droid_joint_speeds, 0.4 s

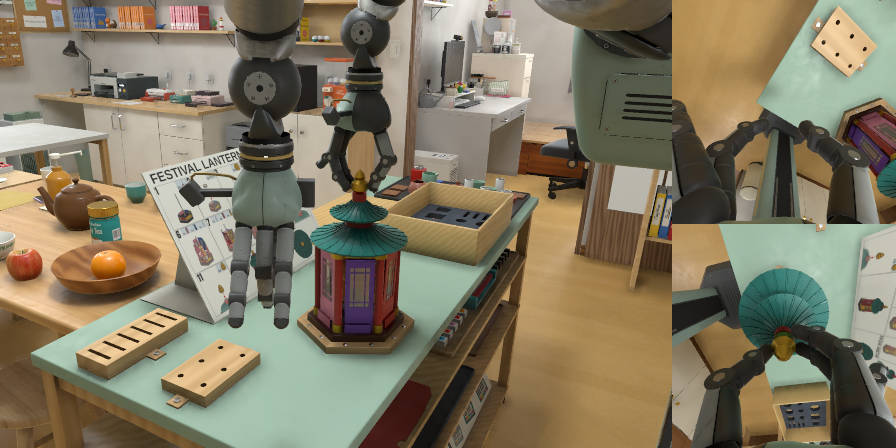R joints 131 3 -133 113 -39 24 -158, 446 -18 1075, -1 0 -100, 99 -12 -1, 24, tips 0 -22 145, 23 17 146, 0 20 147, -23 102 130. L joints 117 57 -128 126 -70 2 -88, 419 301 1022, 0 1 -100, 47 -88 -1, 33, tips 0 26 144, 23 -103 129, 0 -24 147, -23 -103 129. Torso joints 840. Base. Camera 78 792 1310, 43 -84 -33, -89 -46 1

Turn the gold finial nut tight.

[0.00, 0.00, 0.00, 0.00, 0.00, 0.00, 0.00, 0.93, 0.000, 0.016, -0.005, 0.000, -0.015, -0.004, 0.000, -0.010, -0.002, 0.000, 0.000, 0.000, 0.00, 0.00, 0.00, 0.00, 0.00, 0.00, 0.00, 0.74, 0.000, 0.000, 0.000, 0.000, 0.000, 0.000, 0.000, 0.000, 0.000, 0.000, 0.000, 0.000, 0.000, 0.000, 0.000, 0.000]
